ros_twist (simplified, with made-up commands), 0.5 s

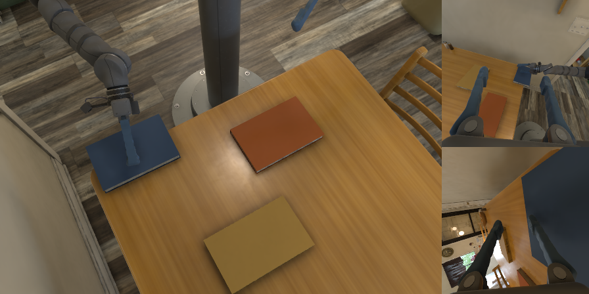R 534 -374 827, 85 -4 -53, -53 -13 -84, 62. L 429 26 1182, 39 -83 -39, -90 -43 0, 124. Camera 994 -210 1806, -40 7 -91, 24 97 -3

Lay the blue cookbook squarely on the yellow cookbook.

right_twist: {linear: {x: -0.215, y: -0.049, z: -0.010}, angular: {x: 0.21, y: -0.49, z: 0.19}}
right_gripper: {position: 0.062}
left_twist: {linear: {x: 0.000, y: 0.000, z: 0.000}, angular: {x: 0.00, y: 0.00, z: 0.00}}
left_gripper: {position: 0.124}
